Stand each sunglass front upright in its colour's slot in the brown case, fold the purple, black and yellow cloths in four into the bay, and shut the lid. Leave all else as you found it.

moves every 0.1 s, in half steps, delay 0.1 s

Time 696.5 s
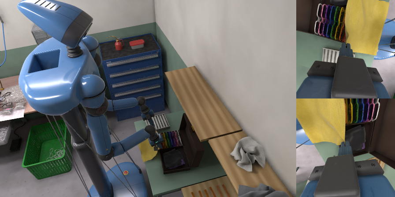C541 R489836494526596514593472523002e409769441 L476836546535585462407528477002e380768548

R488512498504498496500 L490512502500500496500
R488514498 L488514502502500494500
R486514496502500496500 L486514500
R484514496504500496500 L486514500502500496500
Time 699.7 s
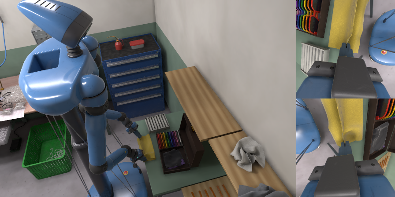C541 R458862487549584523582447521002e405763416 L447862541557575467418553479002e360763539

hold
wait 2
R506494502 L506494502
R514486504500500502500 L512488502500500502500
R518484504500500504500 L516484504500500504500
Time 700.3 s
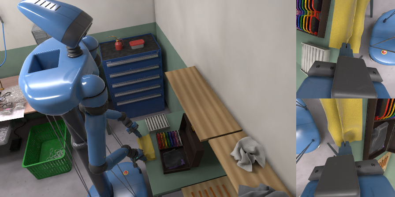C541 R460860488548585523583448521002e403763417 L448861541556576467417552479002e360763539

R518482504500500504500 L518482506500500504500
R520480506498500504500 L520480506498500504500
R524478506498500504500 L522478506498500504500
R526476508498500504500 L524476506498500506500
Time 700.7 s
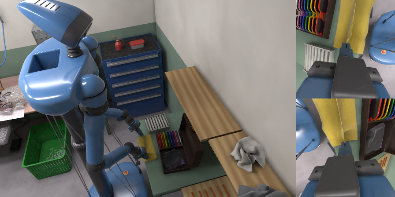C541 R464856489545587522584451521002e399763420 L453856542554577466416549479002e361763540

R526476506498500504500 L526476506498500506500
R528476506498500506500 L528476506500500506500
R530474507498500506500 L528474508498500506500
R532474507498502506500 L528474508498500506500
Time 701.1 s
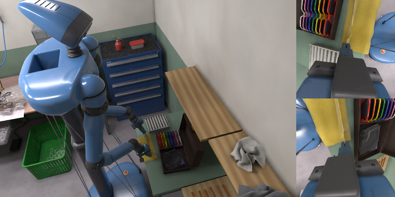C541 R470850490541589521586455522002e398764425 L459851544550579466413545478002e364764542

R532474507498502506500 L528474508498500506500
R532474507498500506500 L530474507498500506500
R532476507498500506500 L530476507498500508500
R534476509498500506500 L532476507498500508500
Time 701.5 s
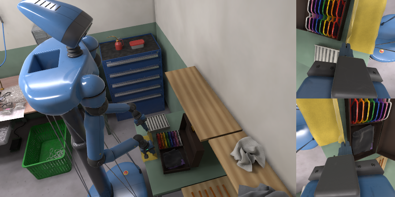C541 R478845492537591520589459522002e399766430 L466845545546582465411540478002e369766544

R534476509498500508500 L530476507498500508500
R532474507498500508500 L530474507498500508500
R528474506498500508500 L528474506498500508500
R526474508498500508500 L526474506498500506500
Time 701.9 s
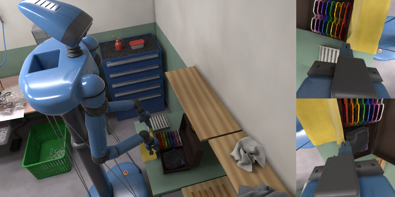C541 R485839494531593519591465523002e404767436 L472840547541584463409534477002e375768546

R526474508498500508500 L524474506498502506500
R522474506498500508500 L522474506498500508500
R522474504496500508500 L520474506498500508500
R520476504496500506500 L518476504498500508500
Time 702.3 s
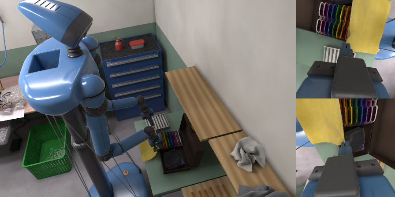C541 R490834495525595517593471523002e409769441 L477834548536585462407529477002e381769548

R516478506498500506500 L516478504498500506500
R514482504500500506500 L512482504498500506500
R512484502500500506500 L512484504
R506490502 L506490502500500502500
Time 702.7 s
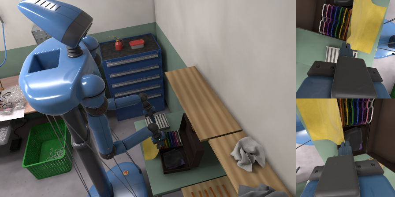C541 R493829496521596516594475524002e413769444 L480830549533586461406525476002e385769549

L502496500
hold
hold
hold
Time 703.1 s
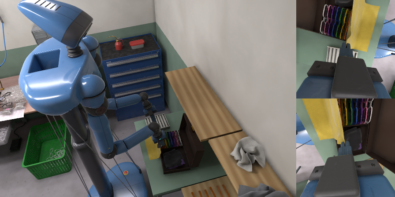C541 R493829496521596516594476524002e414769444 L481829549532586461406524476002e386769550

hold
hold
R498502498 L498504500
R494506498 L496506500
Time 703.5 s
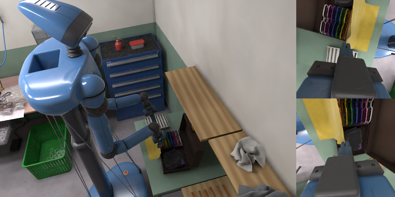C541 R493829496521596516594476524002e413769444 L481830549532586461406524476002e385769549

R492510498 L494508498
R490512498 L494512498
R490512498 L492514498
R490514498500500498500 L492514500
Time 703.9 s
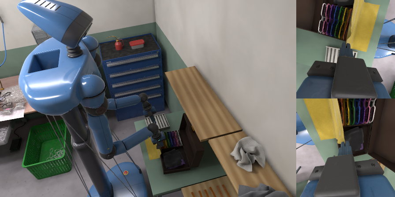C541 R491832496521596516594476524002e412769443 L479832549532586461406525476002e385769549

R488516498 L492514500500500498500
R488516498 L492516498
R490514498500500498500 L492516498500500498500
R492514498 L492516498
